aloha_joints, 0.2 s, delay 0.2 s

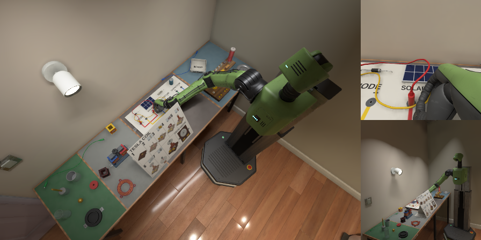R joints -11 45 85 -57 120, 416 -559 20, 48 -3 -88, -7 -100 0, 0, tips 19 39 106, 19 51 108, 7 44 72, -10 40 64. Torso joints 721. Base. Camera 664 82 1238, -26 -35 -90, -81 59 1
[-0.199, 0.786, 1.483, -0.993, 2.094, 0.00, 0.019, 0.039, 0.106, 0.019, 0.051, 0.108, 0.007, 0.044, 0.072, -0.010, 0.040, 0.064, 0.721, 0.000, 0.000, 0.000]

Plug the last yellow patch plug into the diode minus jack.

[-0.268, 0.830, 1.516, -0.914, 2.120, 0.00, 0.021, 0.059, 0.093, 0.024, 0.032, 0.093, 0.007, 0.044, 0.067, -0.010, 0.040, 0.059, 0.721, 0.000, 0.000, 0.000]
